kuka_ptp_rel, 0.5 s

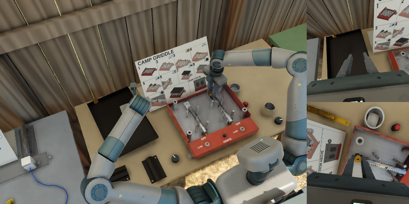R joints 144 17 -134 96 -38 71 128, 566 -106 71, -1 0 -100, -98 -19 1, 24. L joints 151 58 -115 114 -79 82 53, 566 339 194, 58 0 -82, 0 -100 0, 41. Torso joints 439. Base. Camera -149 462 1239, 55 -18 -82, -37 -93 -5

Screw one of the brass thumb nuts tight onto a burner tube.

R: PTP_REL {A1 -1.48, A2 1.61, A3 2.88, A4 0.21, A5 -2.50, A6 1.63, A7 8.98}
R: GRIP(19.3)
